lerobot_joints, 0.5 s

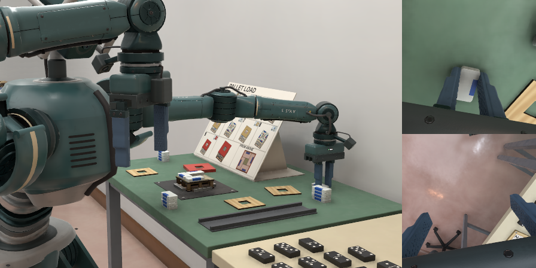R joints 146 50 -115 111 -51 98 -124, 353 -221 272, 0 0 -100, 0 100 0, 110. L joints 87 64 -92 43 -87 86 -60, 474 627 16, 0 0 -100, -62 -78 0, 25. Torso joints 301. Base. Camera 775 -974 456, -39 90 -18, 92 39 0
{"right_j1.pos": 146.4, "right_j2.pos": 50.4, "right_j3.pos": -114.8, "right_j4.pos": 111.3, "right_j5.pos": -51.1, "right_j6.pos": 97.7, "right_j7.pos": -124.3, "right_grip.pos": 100, "left_j1.pos": 86.9, "left_j2.pos": 64.1, "left_j3.pos": -92.4, "left_j4.pos": 42.6, "left_j5.pos": -86.9, "left_j6.pos": 85.5, "left_j7.pos": -60.3, "left_grip.pos": 22, "t1.pos": 300.5, "forward.pos": 0.0, "left.pos": 0.0, "turn_left.pos": 0.0}

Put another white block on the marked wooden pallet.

{"right_j1.pos": 146.5, "right_j2.pos": 50.5, "right_j3.pos": -114.7, "right_j4.pos": 111.3, "right_j5.pos": -51.1, "right_j6.pos": 97.8, "right_j7.pos": -124.2, "right_grip.pos": 100, "left_j1.pos": 91.3, "left_j2.pos": 74.0, "left_j3.pos": -91.5, "left_j4.pos": 59.3, "left_j5.pos": -89.5, "left_j6.pos": 89.8, "left_j7.pos": -32.4, "left_grip.pos": 14, "t1.pos": 300.6, "forward.pos": -0.2, "left.pos": 0.0, "turn_left.pos": 0.0}
